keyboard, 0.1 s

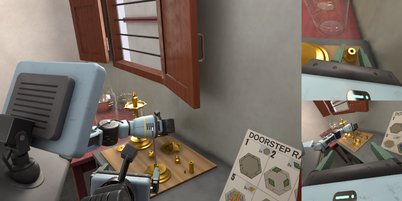R -81 357 525, 8 28 96, 99 11 -12, 110. L -22 666 1366, -26 47 84, 96 0 29, 41. Base. Camera 718, -3 34 94, 100 9 0

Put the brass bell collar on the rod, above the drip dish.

L> f1
